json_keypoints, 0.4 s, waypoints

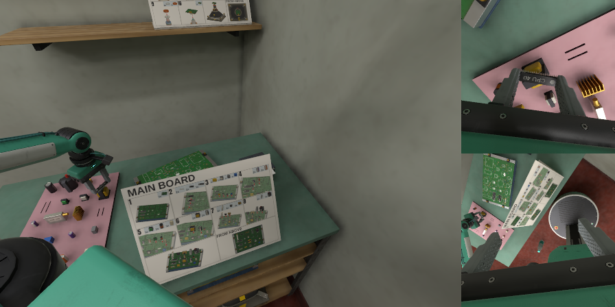R 459 76 1499, 8 18 -98, -4 -98 -19, 110. L 354 703 863, 0 1 -100, -99 -11 0, 51. Base. Camera 129 42 1443, 68 35 -65, 45 -89 0
{"right": {"points": [449.8, 53.7, 1616.3, 461.7, 139.4, 1510.8, 456.9, 11.8, 1486.7]}, "left": {"points": [354.1, 701.4, 983.3, 318.5, 699.1, 863.4, 388.8, 706.7, 863.2]}, "base": [0.0, 0.0, 0.000]}

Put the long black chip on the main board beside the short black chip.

{"right": {"points": [450.0, 53.5, 1616.3, 461.9, 139.3, 1510.8, 457.2, 11.6, 1486.6]}, "left": {"points": [443.4, 593.4, 979.3, 415.2, 606.2, 859.4, 471.2, 582.5, 859.2]}}
